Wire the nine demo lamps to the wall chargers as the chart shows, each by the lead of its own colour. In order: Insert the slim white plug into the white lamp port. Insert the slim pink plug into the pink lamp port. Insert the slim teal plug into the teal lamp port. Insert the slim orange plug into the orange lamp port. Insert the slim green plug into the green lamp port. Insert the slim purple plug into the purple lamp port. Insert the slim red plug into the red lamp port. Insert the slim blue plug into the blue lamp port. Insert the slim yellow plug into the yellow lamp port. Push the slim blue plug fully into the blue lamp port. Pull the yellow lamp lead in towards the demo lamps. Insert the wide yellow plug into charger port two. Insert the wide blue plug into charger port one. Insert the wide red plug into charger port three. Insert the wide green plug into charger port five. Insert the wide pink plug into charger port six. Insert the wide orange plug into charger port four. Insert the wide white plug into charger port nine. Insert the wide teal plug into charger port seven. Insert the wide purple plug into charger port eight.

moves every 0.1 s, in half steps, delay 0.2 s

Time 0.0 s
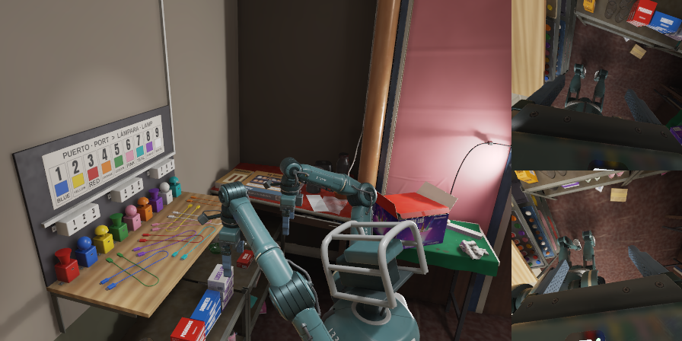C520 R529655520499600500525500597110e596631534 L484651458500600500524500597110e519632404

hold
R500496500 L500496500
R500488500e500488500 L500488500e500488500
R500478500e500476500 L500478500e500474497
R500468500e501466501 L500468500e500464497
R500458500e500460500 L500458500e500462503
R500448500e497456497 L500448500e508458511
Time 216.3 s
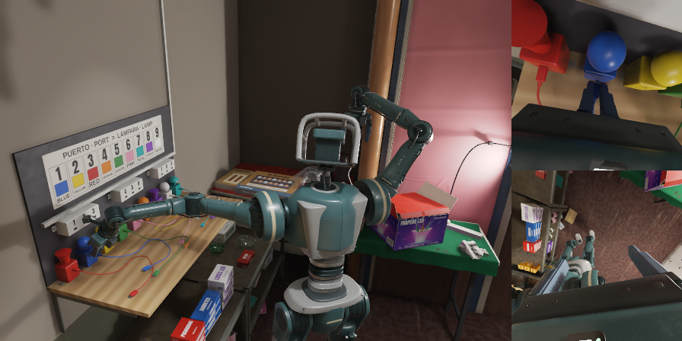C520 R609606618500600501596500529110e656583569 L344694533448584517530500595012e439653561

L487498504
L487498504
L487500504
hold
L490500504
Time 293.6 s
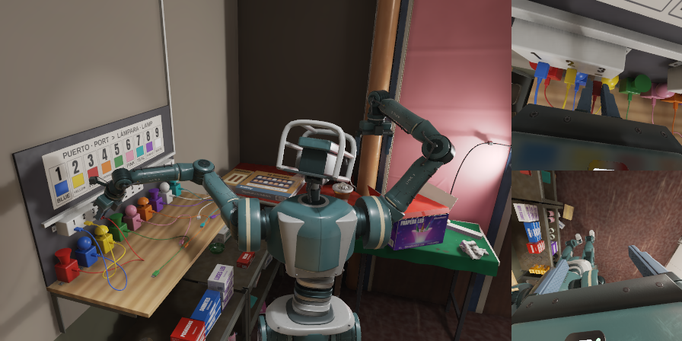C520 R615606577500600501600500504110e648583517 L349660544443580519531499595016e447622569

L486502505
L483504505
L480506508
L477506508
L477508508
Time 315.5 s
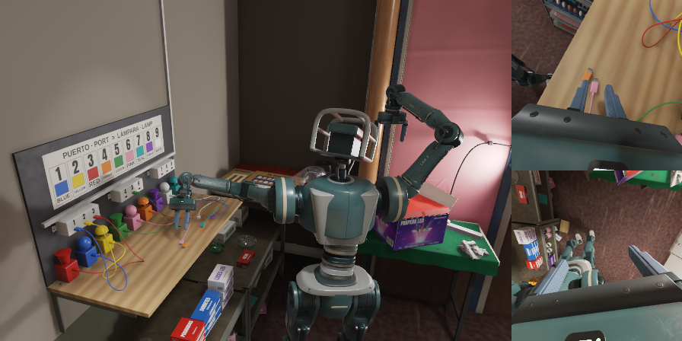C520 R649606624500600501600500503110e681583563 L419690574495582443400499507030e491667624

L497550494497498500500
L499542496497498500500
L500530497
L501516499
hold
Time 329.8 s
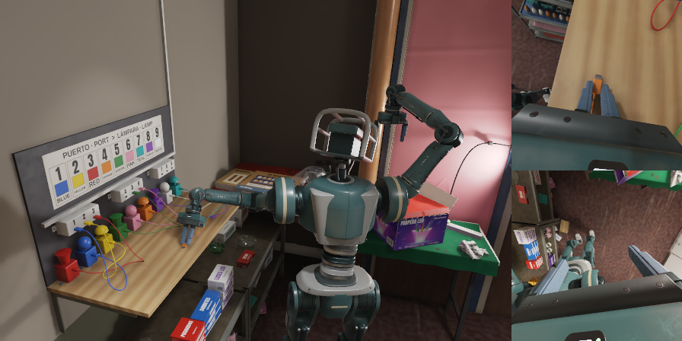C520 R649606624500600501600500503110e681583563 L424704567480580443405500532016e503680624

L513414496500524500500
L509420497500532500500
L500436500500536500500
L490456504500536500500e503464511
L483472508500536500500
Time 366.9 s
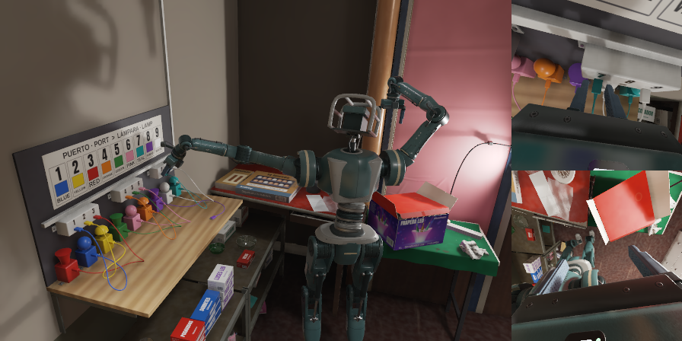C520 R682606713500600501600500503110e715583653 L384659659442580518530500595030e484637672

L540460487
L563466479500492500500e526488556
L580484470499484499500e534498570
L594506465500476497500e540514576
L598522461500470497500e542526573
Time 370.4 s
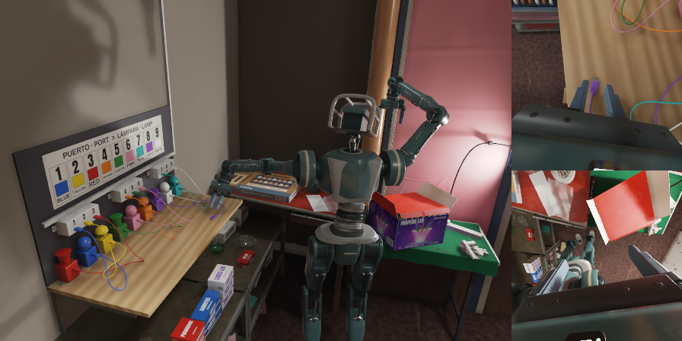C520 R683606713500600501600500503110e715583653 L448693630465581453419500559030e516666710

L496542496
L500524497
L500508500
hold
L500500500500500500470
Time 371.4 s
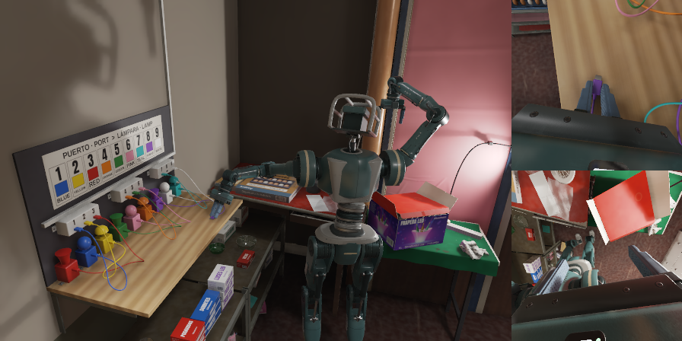C520 R682606713500600501600500503110e715583653 L447704629462580453422500563016e519671709

L501472501500502500500
L504446501500506500500
L513440504500516500500
L518446510500528500500
L507452519500534500500
L490458527500536500500
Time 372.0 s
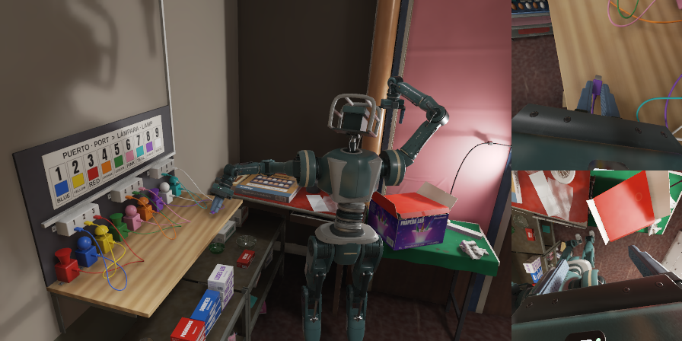C520 R682606713500600501600500503110e715583653 L448695629460580456426500567016e518668710

L477460531500536500500
L468460533500536500500
L463460533500536500500
L460460536501536501500
L455460540501536501500
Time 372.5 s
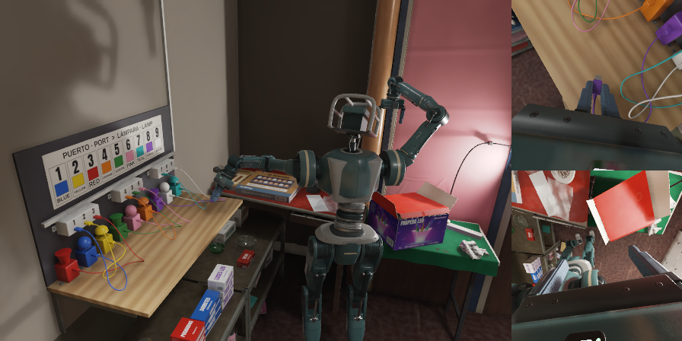C520 R682606713500600501600500503110e715583653 L446683636448580471452500588016e517662711

L451460541500536500500
L447460543500536500500
L443460544501536501500
L438460545501538501500
L435460545501538501500
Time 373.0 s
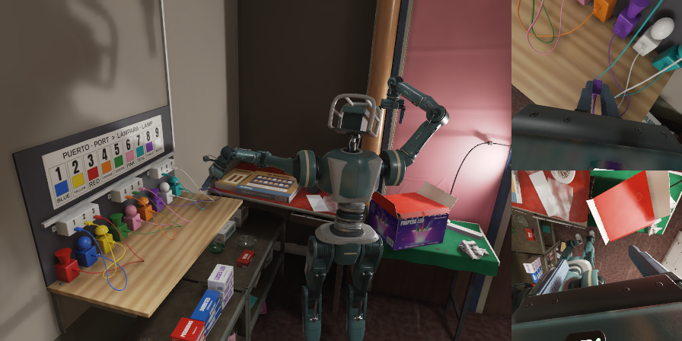C520 R683606713500600501600500503110e715583653 L433673647441580490483501599016e510654708

L427460548500536500500
L421460551500534500500
L418466548501528501500
L420474544500524503500
L424486537500516503500
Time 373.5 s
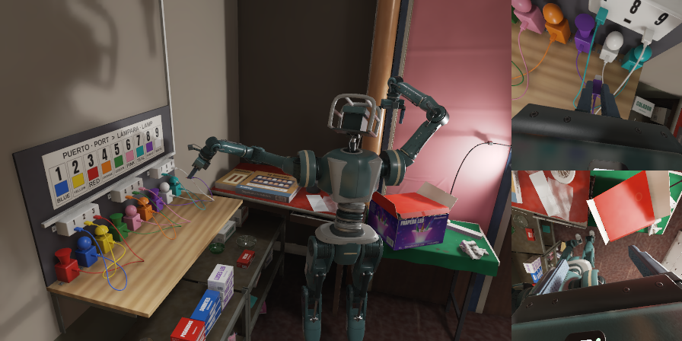C520 R683606713500600501600500503110e715583653 L414662660442581510517500598016e500645699

L434496530501510501500
L449504522
L464508512
L480506505
hold
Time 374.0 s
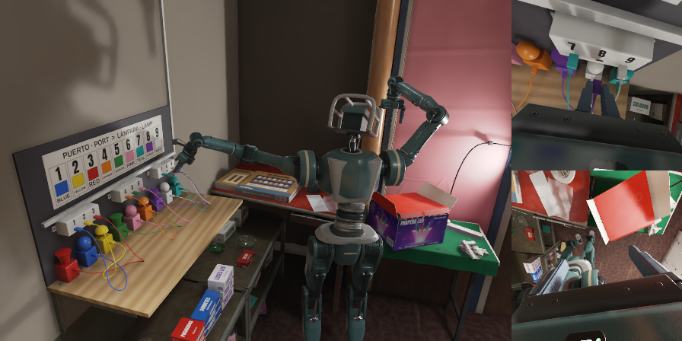C520 R682606713500600501600500503110e715583653 L395659668444581518531500595016e491641688

hold
hold
hold
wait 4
L490496501
L483492502
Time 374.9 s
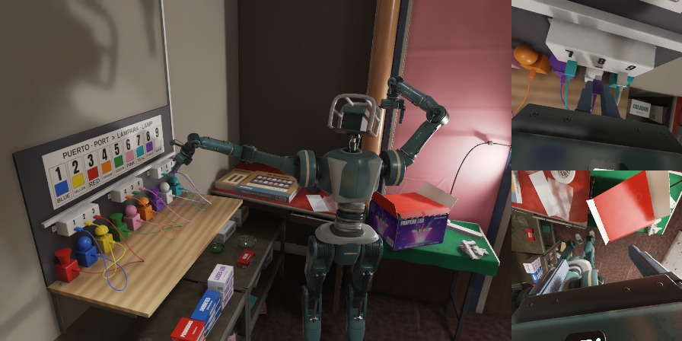C520 R683606713500600501600500503110e715583653 L393660669443580518531500595016e490641686

L484494501
L490500501
L491502503
L491502503
L489502503
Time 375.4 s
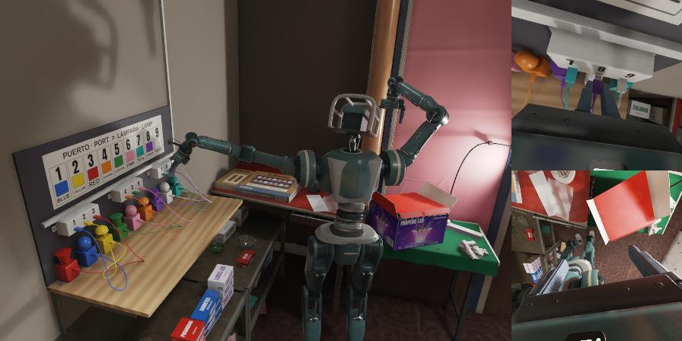C520 R682606713500600501600500503110e715583653 L390659669443580518531500595016e489640683

L486502505
L483504505500500503500
L480506508
L477506508
L479508507
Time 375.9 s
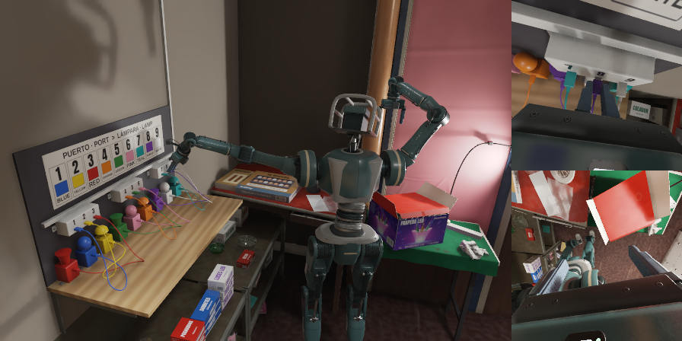C520 R683606713500600501600500503110e715583653 L388659670444581518531500595016e487639680

L481508507
hold
hold
L494504503
L503500500
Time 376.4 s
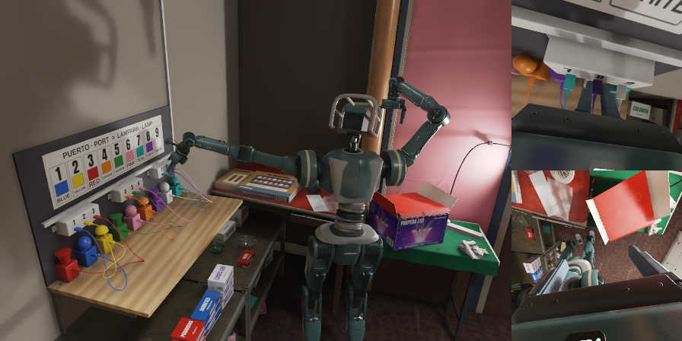C520 R684606713500600501600500503110e715583653 L387659670444581518531500595016e486639678

L506500500
hold
hold
hold
L504498499500500497514
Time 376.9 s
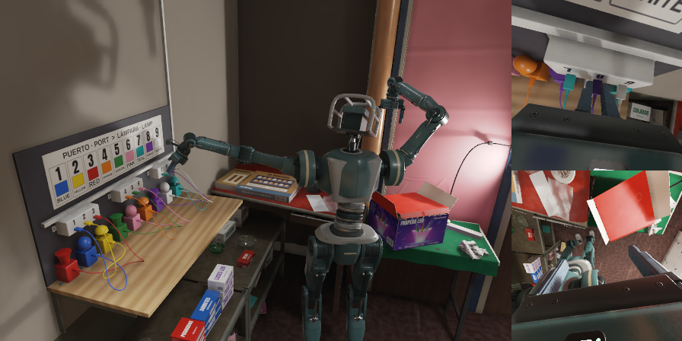C520 R682606713500600501600500503110e715583653 L387659670442579518531501595016e488640681

hold
hold
hold
hold
hold
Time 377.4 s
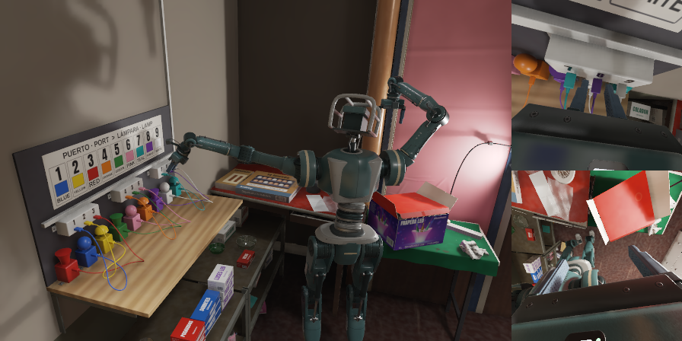C520 R683606713500600501600500503110e715583653 L388659670443580518531500595030e488640681

hold
L517478495
L536454488
L551442484
L561440480
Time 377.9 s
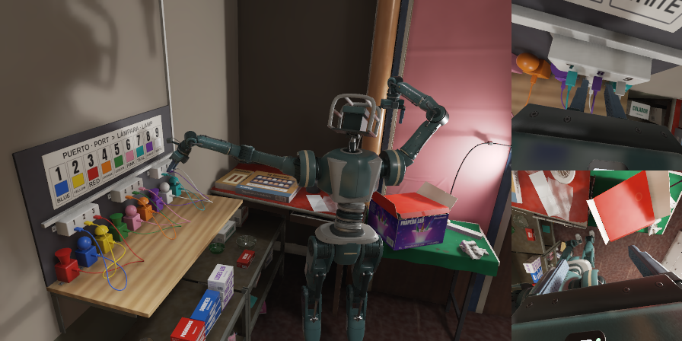C520 R682606713500600501600500503110e715583653 L390656669443580518531500595030e488639682

L571438476e526478533
L578438475
L583436473
L584434472500502500500e522468520
L581436472e536442523
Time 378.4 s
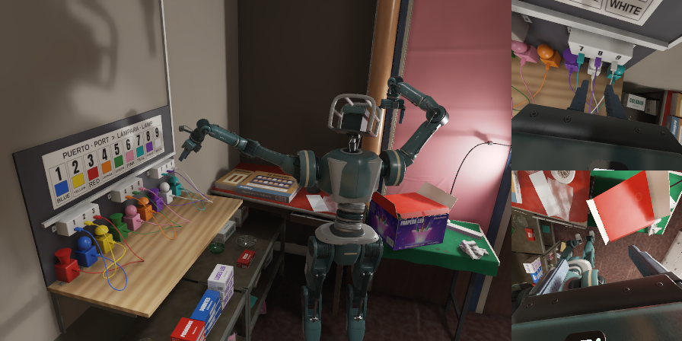C520 R682606713500600501600500503110e715583653 L409639664443580518531500595030e494634690

L577442473e546424522
L561454480e542434515
L538470485e531450506
L517488492
hold
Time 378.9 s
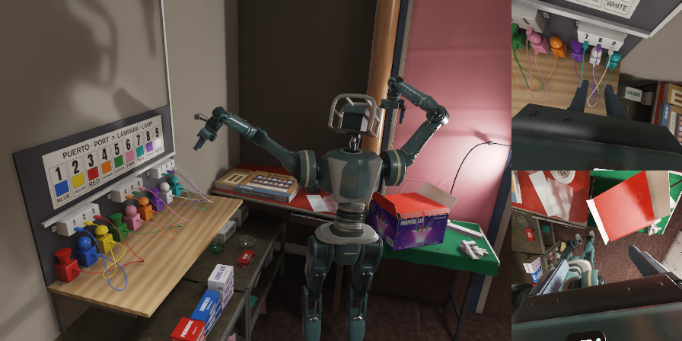C520 R683606713500600501600500503110e715583653 L428625658442580519531500595030e503620695

L499500501
hold
hold
hold
hold
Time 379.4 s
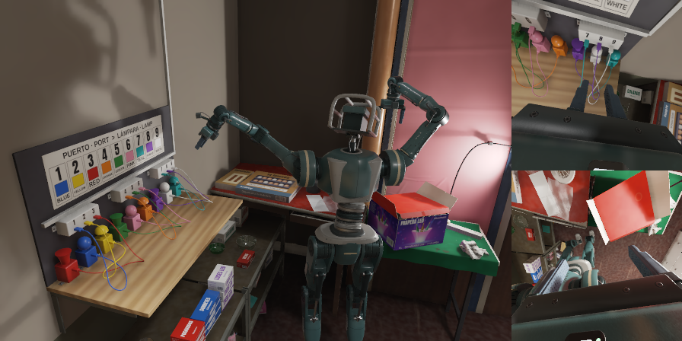C520 R683606713500600501600500503110e715583653 L429624657443580519531500595030e505616696

hold
hold
hold
hold
hold
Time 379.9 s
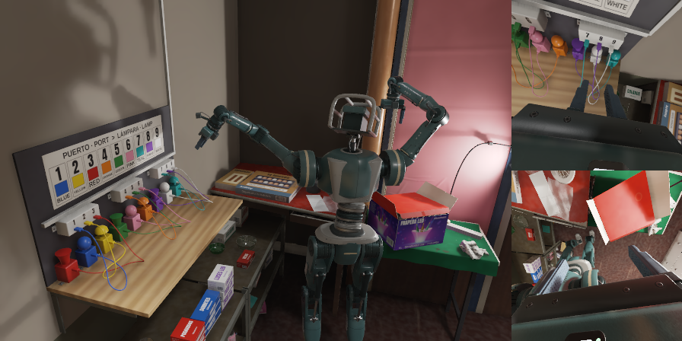C520 R683606713500600501600500503110e715583653 L429624657443580519531500595030e505616696

hold
hold
hold
hold
hold
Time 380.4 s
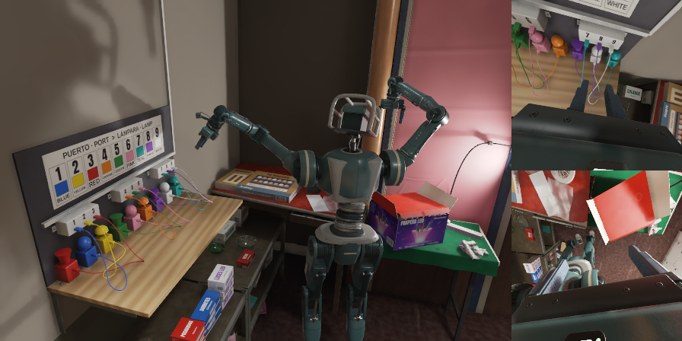C520 R683606713500600501600500503110e715583653 L429624657443580519531500595030e505616696

done
